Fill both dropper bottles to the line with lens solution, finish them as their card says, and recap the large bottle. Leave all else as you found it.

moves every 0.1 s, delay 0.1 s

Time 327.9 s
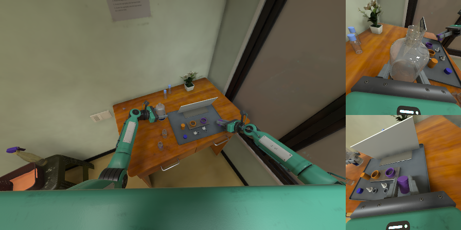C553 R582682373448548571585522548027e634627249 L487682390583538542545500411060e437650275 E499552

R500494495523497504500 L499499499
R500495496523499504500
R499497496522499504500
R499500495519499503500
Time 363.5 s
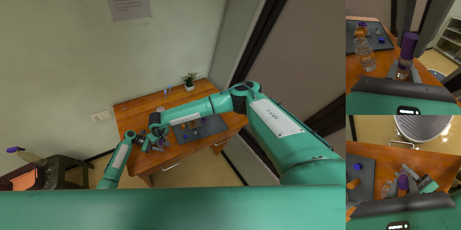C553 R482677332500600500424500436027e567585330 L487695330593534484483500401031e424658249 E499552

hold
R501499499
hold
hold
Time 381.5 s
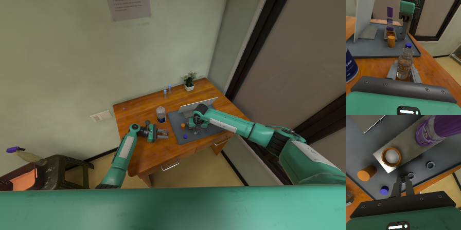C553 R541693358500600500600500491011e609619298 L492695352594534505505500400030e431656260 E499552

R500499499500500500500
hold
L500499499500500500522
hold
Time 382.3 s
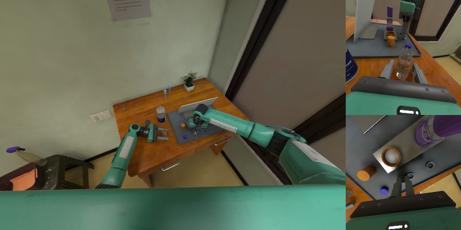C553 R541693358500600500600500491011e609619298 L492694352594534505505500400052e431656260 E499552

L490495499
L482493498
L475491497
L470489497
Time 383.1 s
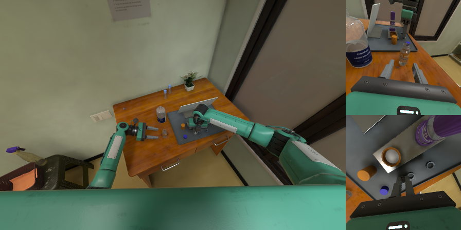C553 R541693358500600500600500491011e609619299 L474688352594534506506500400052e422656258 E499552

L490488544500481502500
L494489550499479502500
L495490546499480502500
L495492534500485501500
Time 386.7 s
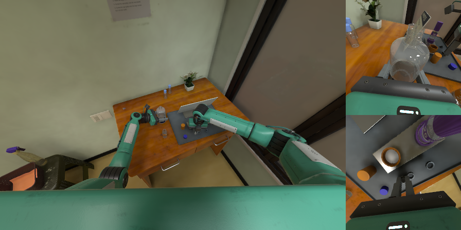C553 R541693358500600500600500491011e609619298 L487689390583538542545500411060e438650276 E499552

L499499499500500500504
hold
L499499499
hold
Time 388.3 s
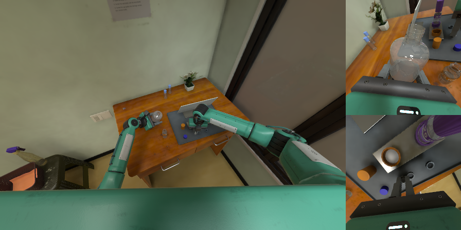C553 R541693358500600500600500491011e609619298 L476681378562550561544543421059e431658253 E499552

L486500487511498520500
L491503494509499517500
L495504498508500515500
L497504501508500513500
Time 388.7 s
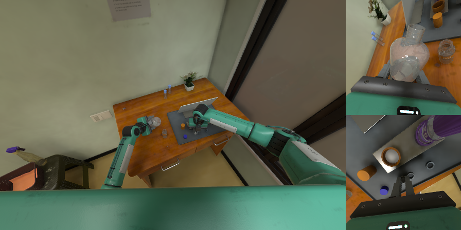C553 R541693358500600500600500491011e609619299 L469682372543554572528568432059e430659243 E499552

L497504501508500512500
L498503500507500512500
L498502500507500511500
L498502500506499510500
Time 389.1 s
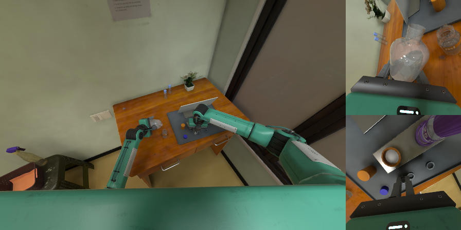C553 R541693358500600500600500491011e609619299 L468684373533553578514580441059e432660240 E499552

L498502500506499510500
L499501500505500509500
L499501499504500507500
L498501499503500504500
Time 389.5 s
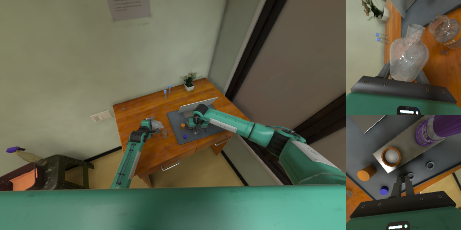C553 R541693358500600500600500491011e609619299 L468685373524549584500586449059e436660237 E499552

L499500499502500503500
L499499499
hold
hold
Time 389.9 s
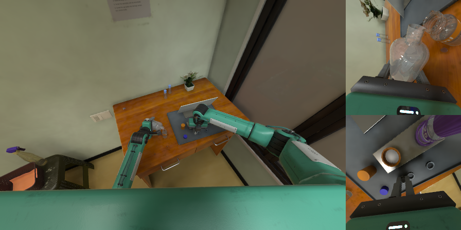C553 R541693358500600500600500491011e609619299 L467685373522548585497587451059e436660237 E499552

hold
hold
hold
hold
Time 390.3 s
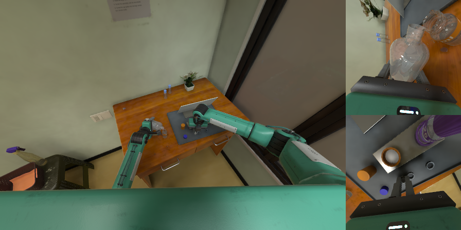C553 R541693358500600500600500491011e609619299 L467685373522548585497587451059e436660237 E499552

hold
hold
hold
hold
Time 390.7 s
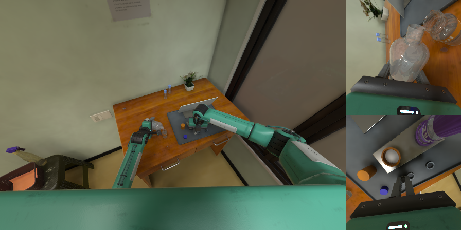C553 R541693358500600500600500491011e609619299 L467685373522548585497587451059e436660237 E499552

L499493498502500503500
L498488497504500506500
L498490497504500507500
L499494499504500507500
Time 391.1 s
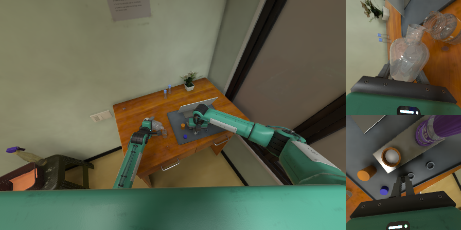C553 R541693358500600500600500491011e609619299 L467682373520546587492589455059e438660235 E499552

L499497500504500506500
L499498499503500505500
L499497499503500504500
L499496499503500504500
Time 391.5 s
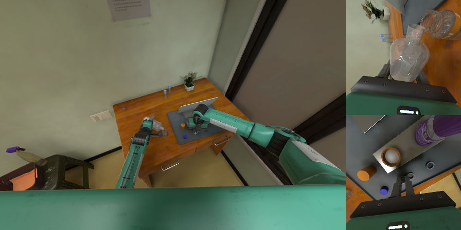C553 R541693358500600500600500491011e609619299 L467681373516543589484590459059e440660234 E499552

L499497499502500504500
L499498499502500504500
hold
hold
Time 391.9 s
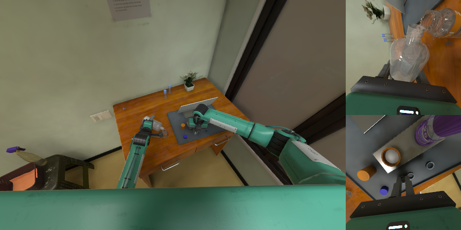C553 R541693358500600500600500491011e609619299 L466680373514541590481590461059e441660234 E499552

hold
hold
hold
hold
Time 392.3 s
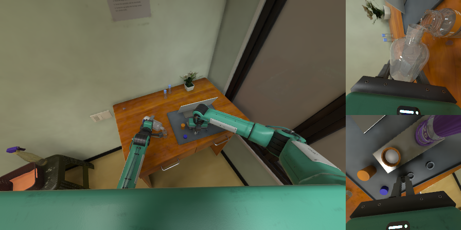C553 R541693358500600500600500491011e609619299 L466680373514541590481590462059e441660233 E499552

hold
hold
hold
hold
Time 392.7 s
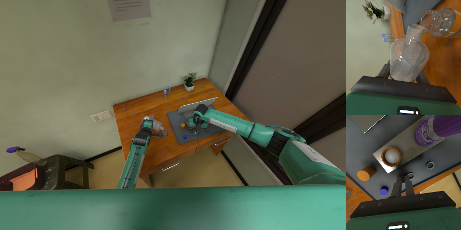C553 R541693358500600500600500491011e609619299 L466680373514541590481590462059e441660233 E499552

L500502499500500500500
L500503499499500498500
L500505499497500496500
L500506499496500494500
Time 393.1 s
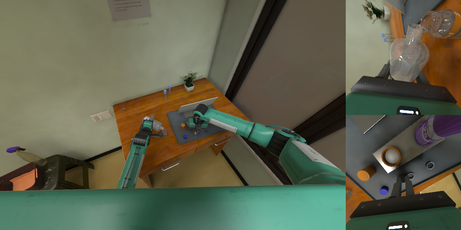C553 R541693358500600500600500491011e609619299 L467681373515542590483590460059e441660234 E499552

L500505499496500493500
L501503499496500493500
L501500498496500494500
L500499498497500495500
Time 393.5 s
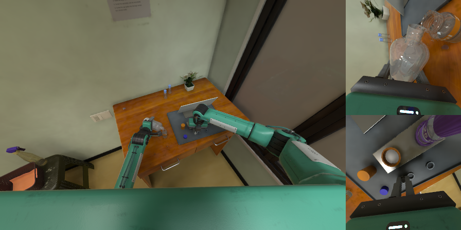C553 R541693358500600500600500491011e609619299 L467683373519546586493589454059e439660235 E499552

hold
hold
hold
hold
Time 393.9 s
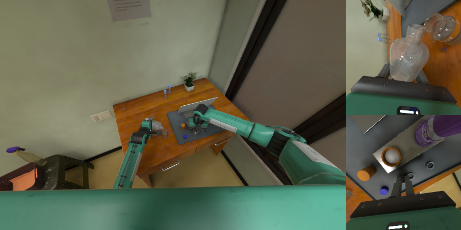C553 R541693358500600500600500491011e609619299 L467684372521548585496587452059e438660236 E499552

hold
L501498499
hold
L500499499
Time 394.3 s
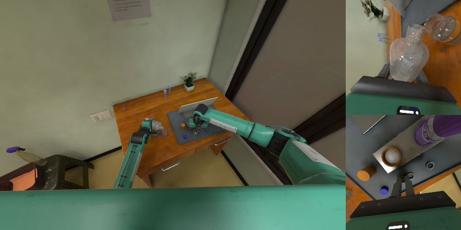C553 R541693358500600500600500491011e609619299 L467683372521548585496588452059e438660236 E499552

hold
hold
hold
hold
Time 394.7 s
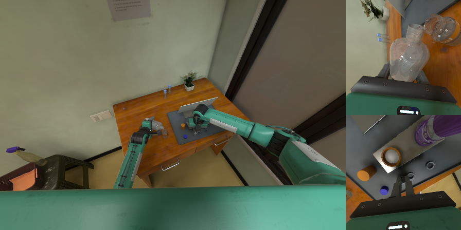C553 R541693358500600500600500491011e609619299 L467684372521548585496588452059e438660236 E499552

hold
hold
hold
hold
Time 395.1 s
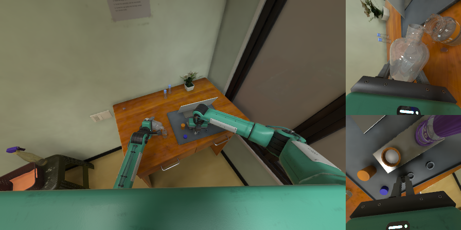C553 R541693358500600500600500491011e609619299 L467684372521548585496588452059e438660236 E499552

hold
hold
hold
L500500499499500498500
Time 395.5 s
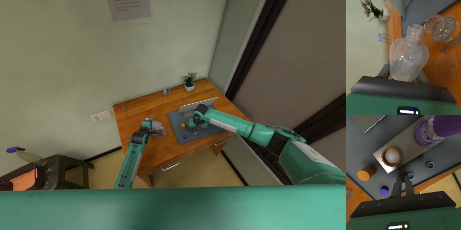C553 R541693358500600500600500491011e609619299 L467684372521548585496588452059e438660236 E499552

L500502499498500497500e492499505
L500501499497500494500e490499506
L501498499495501491500
L501496499494501489500
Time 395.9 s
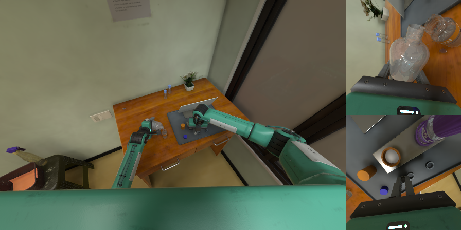C553 R541693358500600500600500491011e609619299 L468685372524549584501586449059e435660237 E499552

L501494498493500488500
L502494497492500487500
L503494497491500486500
L503493498491500485500
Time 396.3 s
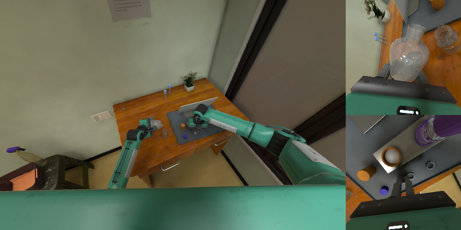C553 R541693358500600500600500491011e609619299 L468683372534553578516578440059e432660239 E499552

L504492499491500484500
L508493504490500481500e495498516
L514494511489500477500
L520494522486500472500
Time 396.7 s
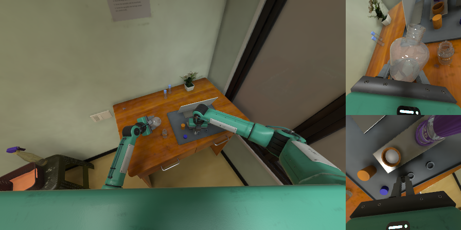C553 R541693358500600500600500491011e609619299 L472681373550553568537558428059e430659247 E499552

L526494530483500469500
L528494533481501469500
L526495530481502471500
L517502519487501481500
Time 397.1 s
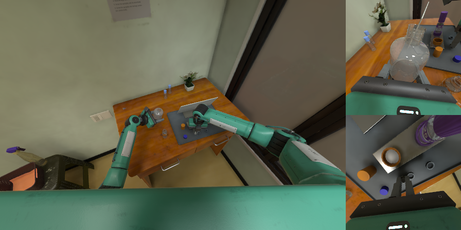C553 R541693358500600500600500491011e609619298 L483680387573542554554515417059e438654267 E499552

L508510507494500492500
L502508500
hold
L499499499500500500500
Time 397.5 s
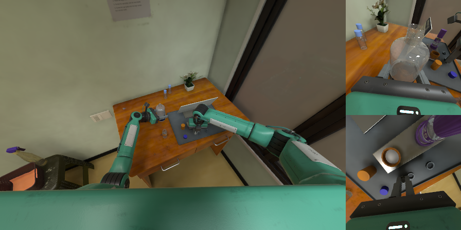C553 R541693358500600500600500491011e609619298 L486683390578538550554500416059e440652271 E499552

hold
hold
hold
hold
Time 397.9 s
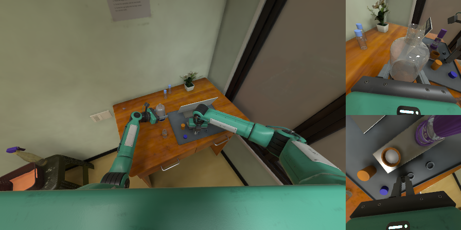C553 R541693358500600500600500491011e609619298 L486683390578538550554500416059e440652271 E499552

hold
hold
L500505499
L500511499
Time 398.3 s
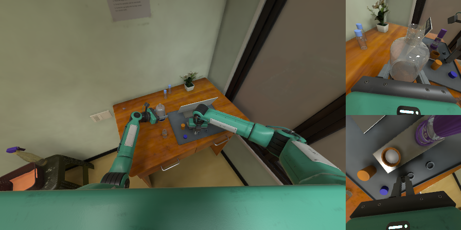C553 R541693358500600500600500491011e609619298 L486683390578538550554500416059e440652271 E499552

L500513499
L500513499
L499509499
L499504499
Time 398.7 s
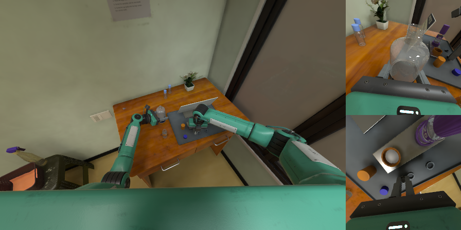C553 R541693358500600500600500491011e609619298 L486689390578538550554500416059e440652272 E499552

hold
hold
L499504499500500500522
hold
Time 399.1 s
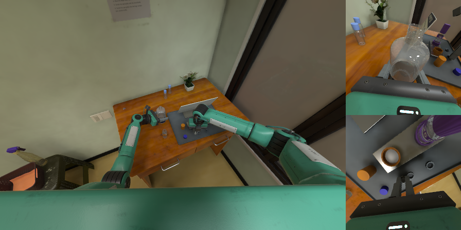C552 R541693358500600500600500491011e609619299 L486689391578538550554500416059e440652273 E499552

hold
hold
L499497498
L496497496
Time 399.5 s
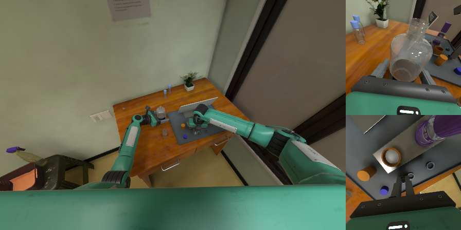C553 R541693358500600500600500491011e609619298 L486690390578538550554500416081e440652272 E499552

L492496494
L486493490
L480489486
L476488484
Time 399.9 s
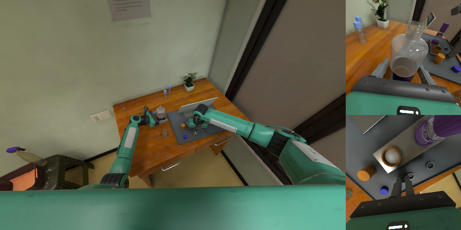C553 R541693358500600500600500491011e609619298 L483689388578538550554500416081e438653269 E499552

L475488483500500500493
L478488480500502500500
L482490475501506500493
L493494464501514499500
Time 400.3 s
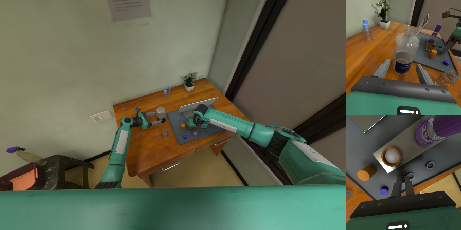C553 R541693358500600500600500491011e609619298 L473684381578538549553500415074e432656262 E499552

L503498454500520499493
L507502451500523499500
L507506454501524498494
L505514466501521497500
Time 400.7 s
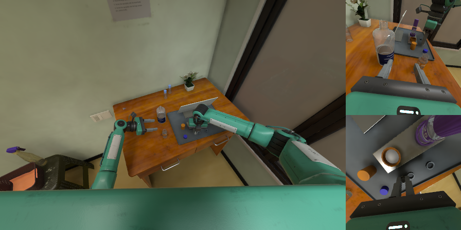C553 R541693358500600500600500491011e609619299 L472683360590537523525500403055e423656256 E499552

L503518478501516497500
L501512489500509499500
L501504496500504500500
hold
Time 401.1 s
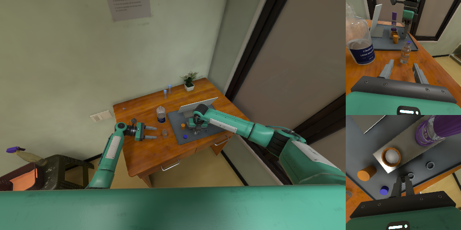C553 R541693358500600500600500491011e609619298 L473689352594534505506500400054e421655258 E499552

hold
L505500499500500500494
L511502499
L520504498
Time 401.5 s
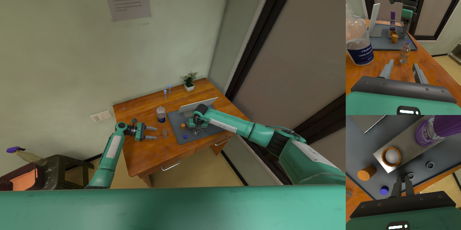C553 R541693358500600500600500491011e609619298 L475690352594534505505500400048e422656259 E499552

L526506497
L526507498
L521506499500499500495
L517505500
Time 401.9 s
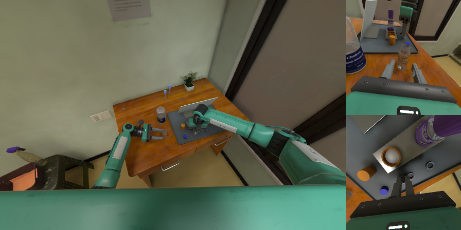C553 R541693358500600500600500491011e609619299 L484692351594534504505500400048e427656259 E499552

L514504500500500500500
L510502500
L506502499
hold
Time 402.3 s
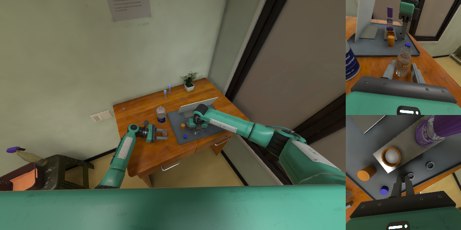C553 R541693358500600500600500491011e609619298 L491694352594534505505500400043e431656259 E499552

L500499499
L500499499500500500494
hold
hold
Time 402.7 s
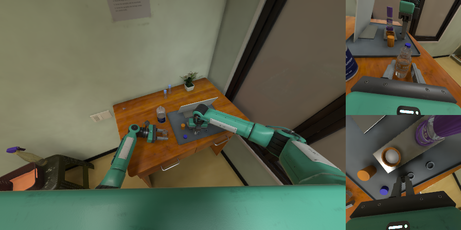C553 R541693358500600500600500491011e609619298 L491695351594534505505500400038e431656259 E499552

L499499500500500500494
hold
L499499499500500500494
L500499499
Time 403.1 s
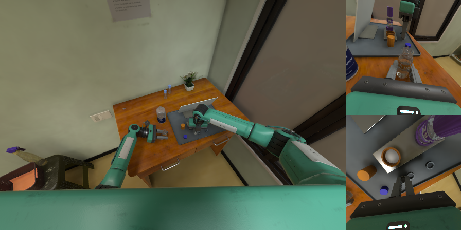C553 R541693358500600500600500491011e609619298 L491695352594534505505500400031e431656259 E499552

hold
hold
L500499499501500500494
hold
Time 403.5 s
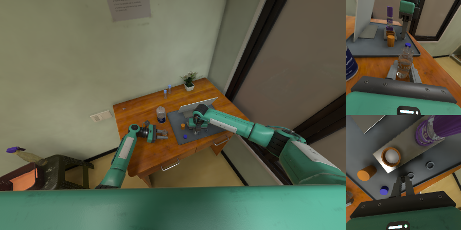C553 R541693358500600500600500491011e609619298 L491695352594534505505500400030e431656259 E499552

L500499499500500500500
hold
R499498499
R499494499
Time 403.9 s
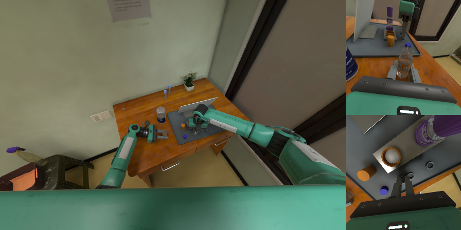C553 R541693358500600500600500491011e609619298 L491695352594534505505500400030e431656259 E499552

R499488499
R497479499500498500500
R491473499500496500500
R475474497500490500500 L499499499
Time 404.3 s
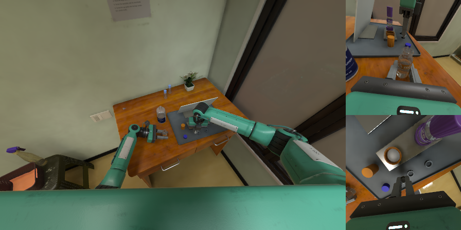C553 R540687358500600500600500494011e610616300 L491695352594534505505500400030e431656259 E499552

R458478494500483500500
R451479494500479499500
R449479494500478499500
R450479494500478500500
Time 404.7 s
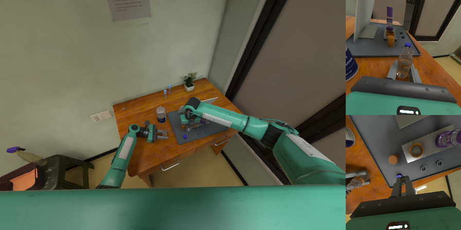C553 R522677356500600500598500520011e597614309 L491695352594534505505500400030e431656259 E499552

R450480494500479501500
R450480494500479501500
R452481494500479500500
R458486495500482500500
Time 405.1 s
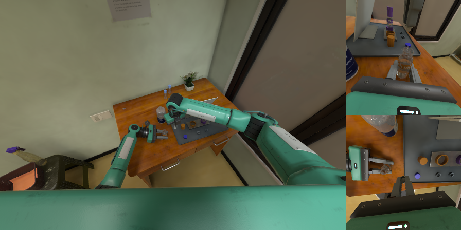C553 R502670355500600500588500547011e585611315 L491695352594534505505500400030e431656259 E499552

R467493495500486500500
R482503497500492500500
R495511499
R501511499
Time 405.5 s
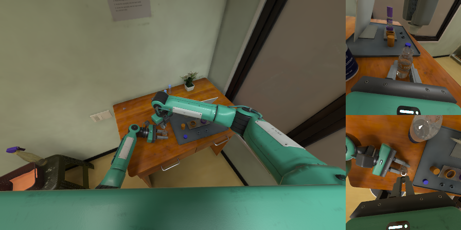C553 R488667354500600500576500565011e573609319 L492695351594534505505500400030e431656259 E499552

R501506498
R500503499
R500502499
hold
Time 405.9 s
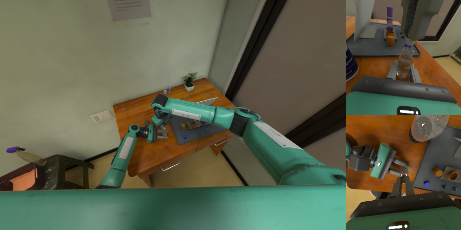C553 R488671354500600500576500565011e573610318 L491695351594534505505500400030e431656259 E499552

hold
hold
hold
hold
